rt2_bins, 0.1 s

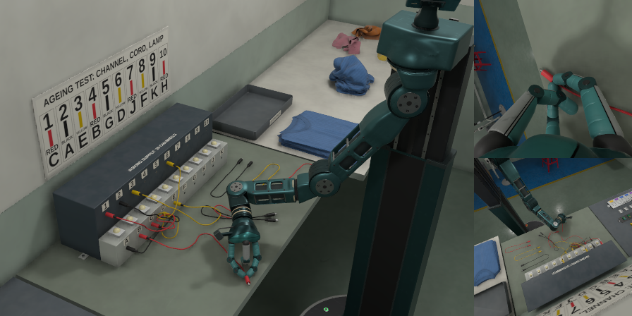R 432 -256 795, 43 39 -81, -61 -54 -58, 16, tips 0 30 107, 8 4 149, -9 5 150. Base. Camera 1534 421 2009, -71 -46 -53, -56 83 3

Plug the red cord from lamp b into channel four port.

0 128 128 128 128 128 128 254 128 127 126 128 128 128 128 128 128 128 128 128
